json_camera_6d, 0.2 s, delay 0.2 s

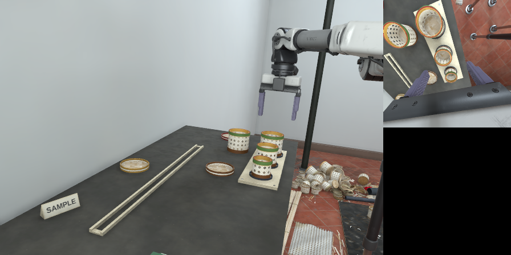R 267 -43 925, -5 97 25, 89 16 -43, 91. Base. Camera 357, 5 -97 -25
{"arm": {"position": [0.267, -0.043, 0.925], "rotation": [0.453, -0.201, 0.868, 0.890, 0.162, -0.427], "gripper": 0.091}, "base": [0.000, 0.000, 0.000]}

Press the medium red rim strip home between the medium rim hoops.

{"arm": {"position": [0.273, -0.057, 0.919], "rotation": [0.454, -0.203, 0.868, 0.889, 0.158, -0.429], "gripper": 0.109}, "base": [0.000, 0.000, 0.000]}
